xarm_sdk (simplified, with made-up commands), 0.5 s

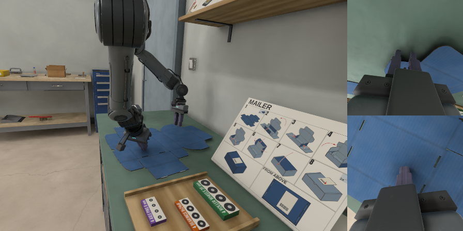R 150 -47 21, 37 44 -82, 76 -65 0, 0. L 406 218 19, -8 -8 -99, 54 -84 3, 22. Base. Camera 5 -790 395, 33 90 -29, 94 -33 6
right.set_servo_cartesian([150.3, -46.7, 20.5, 180.0, -35.2, 49.8])
right.set_gripper_position(0)
left.set_servo_cartesian([406.1, 218.1, 19.3, 178.5, 6.2, 32.7])
left.set_gripper_position(202)
base.move(0.0, 0.0, 0.0)

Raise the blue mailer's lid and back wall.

right.set_servo_cartesian([149.8, -46.7, 14.8, 179.9, -35.0, 49.9])
left.set_servo_cartesian([396.5, 213.9, 55.5, 175.2, 13.5, 29.9])
left.set_gripper_position(201)
base.move(-0.1, 0.0, 0.0)
